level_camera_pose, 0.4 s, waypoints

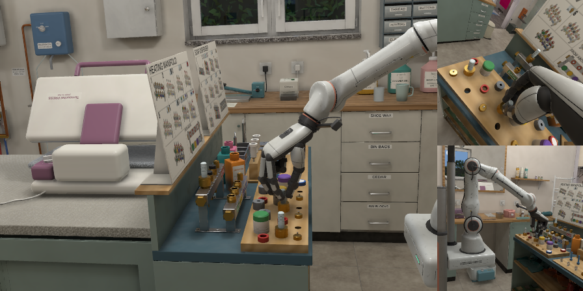R 157 497 1365, 0 100 0, -99 0 -14, 6, tips 21 53 176, 33 78 178, 9 82 178, -14 57 87, -30 57 78. Base. Camera 1435, -1 25 97, 100 5 0
R539624591500600500401500486006t500500500i500500500m500500500r500500500l500500500 B500500500

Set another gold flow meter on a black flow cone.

R539623591500600500401500487000t501505499i499497499m500497499r499501494l500502495
